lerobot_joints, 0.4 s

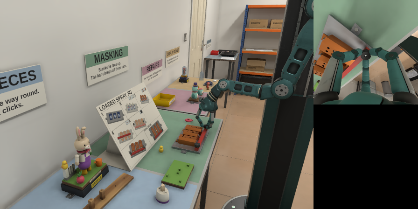R joints 103 6 84 21 -54 150, 25 -397 46, 4 -2 -100, -17 98 -2, 22, tips 0 -19 152, 17 10 152, -17 10 152. Torso joints 811. Base. Camera 1179 -212 601, -86 -36 -36, -39 92 0
{"j1.pos": 103.4, "j2.pos": 6.0, "j3.pos": 84.1, "j4.pos": 21.2, "j5.pos": -53.5, "j6.pos": 150.4, "grip.pos": 15, "thumb_x.pos": 0.0, "thumb_y.pos": -19.1, "thumb_z.pos": 152.3, "index_x.pos": 16.5, "index_y.pos": 9.5, "index_z.pos": 152.5, "middle_x.pos": -16.7, "middle_y.pos": 9.7, "middle_z.pos": 152.3, "t1.pos": 811.1, "forward.pos": 0.0, "left.pos": 0.0, "turn_left.pos": 0.0}

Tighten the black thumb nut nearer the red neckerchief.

{"j1.pos": 101.4, "j2.pos": 5.2, "j3.pos": 85.1, "j4.pos": 13.7, "j5.pos": -50.8, "j6.pos": 161.7, "grip.pos": 5, "thumb_x.pos": 0.0, "thumb_y.pos": -10.9, "thumb_z.pos": 148.7, "index_x.pos": 7.2, "index_y.pos": 2.1, "index_z.pos": 147.1, "middle_x.pos": -7.8, "middle_y.pos": 3.7, "middle_z.pos": 147.8, "t1.pos": 811.3, "forward.pos": 0.0, "left.pos": 0.0, "turn_left.pos": 0.0}
